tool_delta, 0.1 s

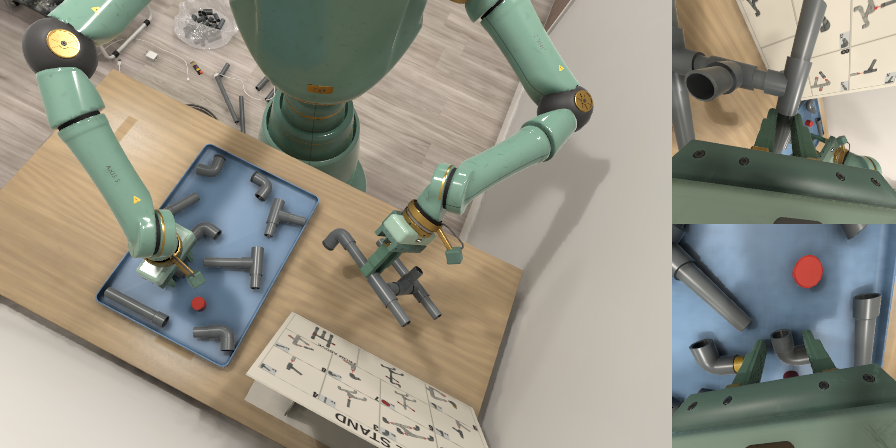R -215 896 240, 1 100 -2, -46 -1 -89, 50. L 164 763 216, -52 70 -49, -70 -68 -22, 20. Base. Camera 921, 12 92 37, 99 -12 0

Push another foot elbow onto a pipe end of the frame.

R500499508500500500500 L500500499500500500480
